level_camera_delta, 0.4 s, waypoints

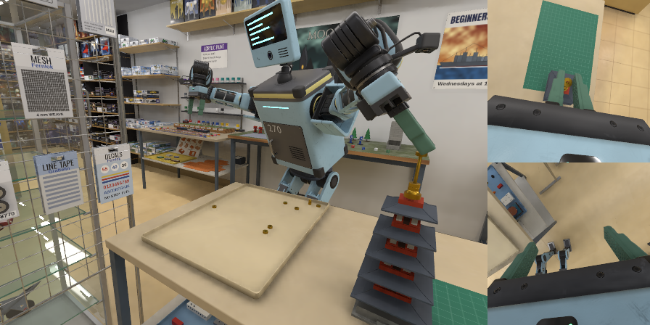R -238 72 1241, -14 98 -11, -58 1 81, 110. L 287 63 386, 52 77 -37, -58 0 -82, 15. Base. Camera 386, 1 25 97, 100 -3 0

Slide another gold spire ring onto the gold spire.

L500509500500500500485 B500500500
